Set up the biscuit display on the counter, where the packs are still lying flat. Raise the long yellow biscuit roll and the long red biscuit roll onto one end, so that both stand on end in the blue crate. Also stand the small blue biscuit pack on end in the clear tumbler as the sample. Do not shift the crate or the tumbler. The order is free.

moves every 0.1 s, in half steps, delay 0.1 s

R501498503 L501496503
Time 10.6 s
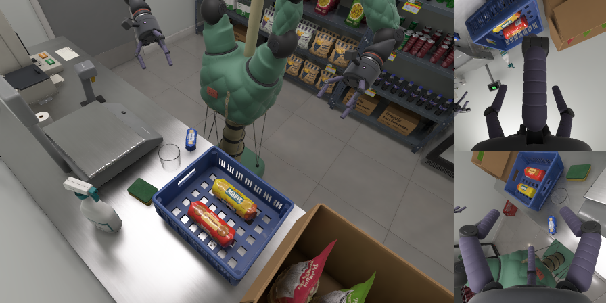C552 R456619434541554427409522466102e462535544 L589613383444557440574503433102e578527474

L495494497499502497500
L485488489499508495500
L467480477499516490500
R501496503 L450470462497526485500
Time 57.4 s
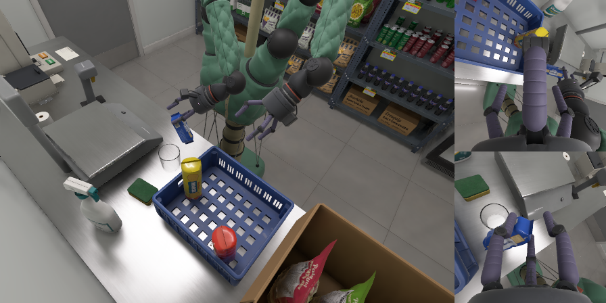C552 R468654408418558494446429545052e494565479 L527630372435572477429431486102e587541459

R490480469516470532500
R490480469517468531500
R492484470517468531500
R492488470517468531500
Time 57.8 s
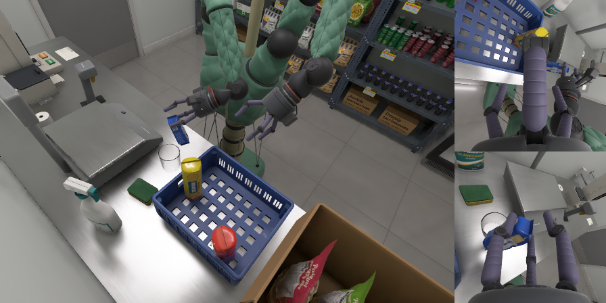C552 R466651402411543483454416528052e496568476 L527630371435572477429431486102e587541459

R491494472516468532500
R492498470516468532500
R492502470516468532500
R492500470517468531500
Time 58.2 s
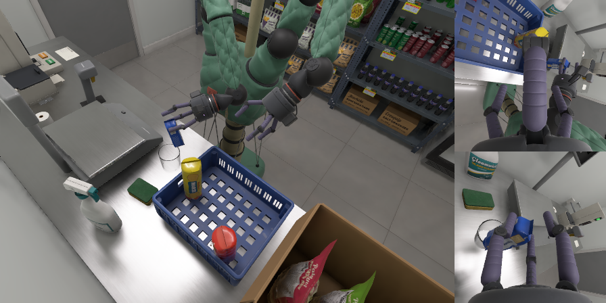C552 R465650397409528470467406511052e497571474 L527630372435572477429431486102e587541459

R492500470517468531500
R494500471515470530500
R494502474515472527500
R496500479512478523500
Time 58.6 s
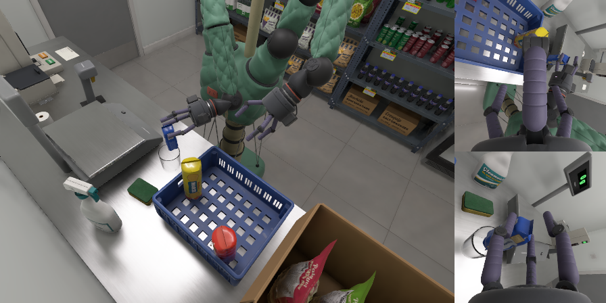C552 R463651391412516456483401497052e495575472 L527630372435572477429431486102e587541459

R496500486509484517500
R497498494504490509500
hold
hold
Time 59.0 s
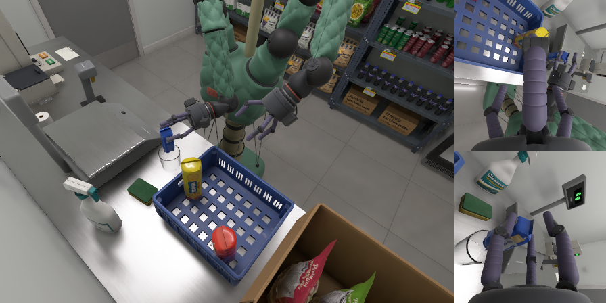C552 R463652388415510449493401491052e493577471 L527630371435572477429431486102e587541459

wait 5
R501496503
hold
R501500503
R502510504
R502528504
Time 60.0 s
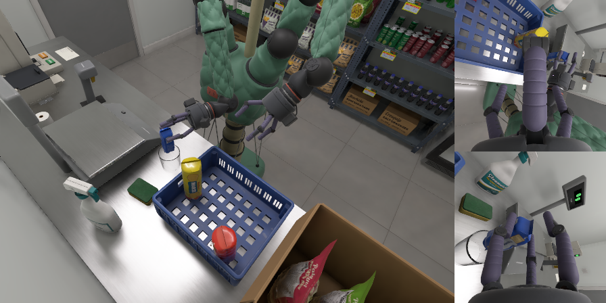C552 R463652388415510448493401491052e493577471 L527630372435572477429431486102e587541459

R502550504
R501568503
R501580503
R501578503
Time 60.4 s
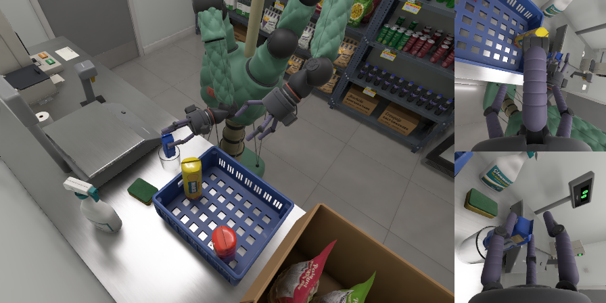C552 R463661388415510449493401491052e494583468 L527630372435572477429431486102e587541459

R501570503
R500556504
R501538503
R501522503500500500518
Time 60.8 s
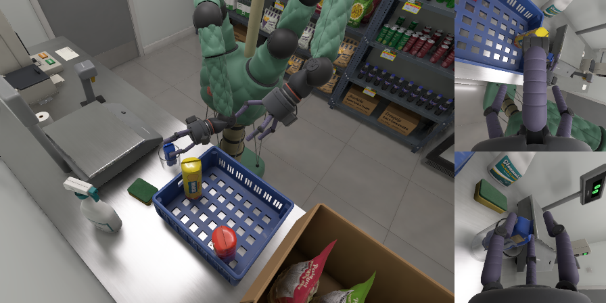C552 R463673388415510449493401491052e494593464 L527630371435572477429431486102e587541459

hold
hold
hold
hold
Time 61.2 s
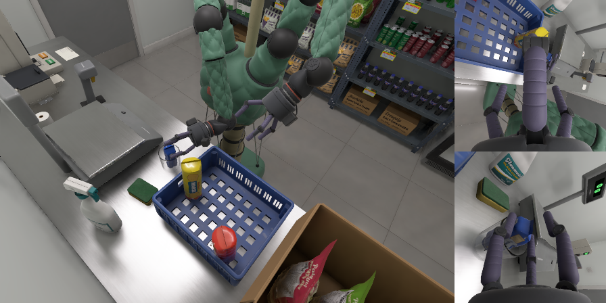C552 R463675388415510449493401491057e494596463 L527630372435572477429431486102e587541459

hold
hold
hold
R507494508
R515492513
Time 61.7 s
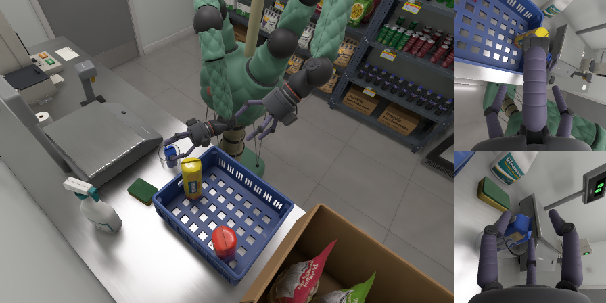C552 R463675388415510449493401491070e494596463 L527630372435572477429431486102e587541459

R531486522
R545478530500500500507
R560464541
R573452546500500500516
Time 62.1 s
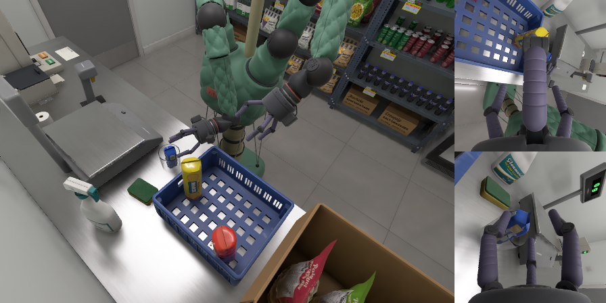C552 R469673391415510448493401491071e497594465 L527630371435572477429431486102e587541459

R579440552
R580436553500500500505
R566444545
R548456532
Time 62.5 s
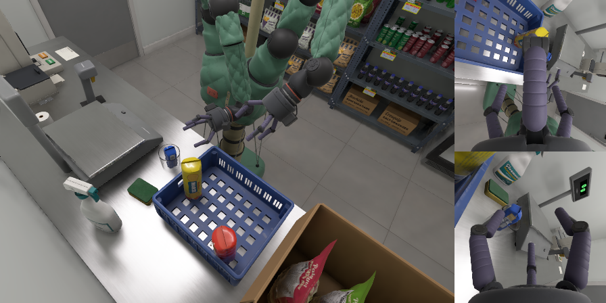C552 R482664400415511448493401491090e506585470 L527630372435572477429431486102e587541459

R526474519
hold
hold
hold
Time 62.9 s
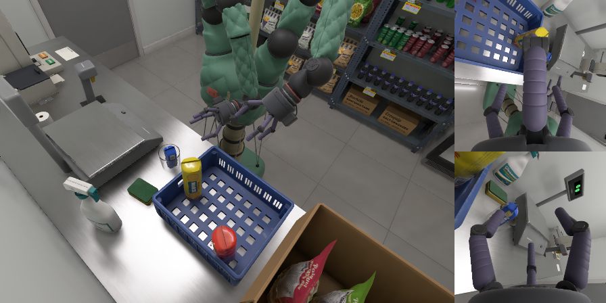C552 R487660403415511448493401491090e511580473 L527630371435572477429431486102e587541458

hold
R501496503
hold
hold
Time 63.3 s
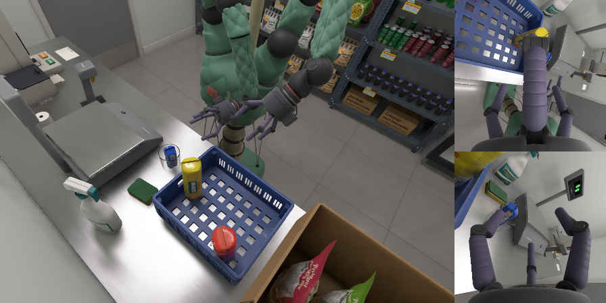C552 R487660403415511448493401491090e511580473 L527630372435572477429431486102e587541459

hold
hold
hold
hold
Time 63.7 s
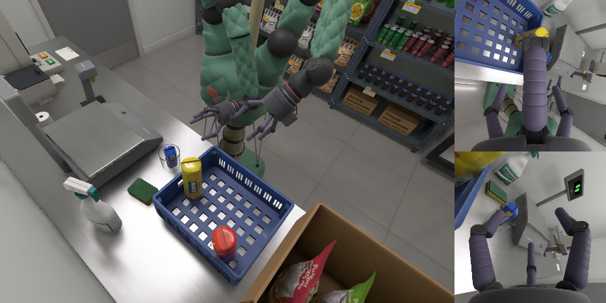C552 R487660402415511448493401491090e511580473 L527630372435572477429431486102e587541459

done
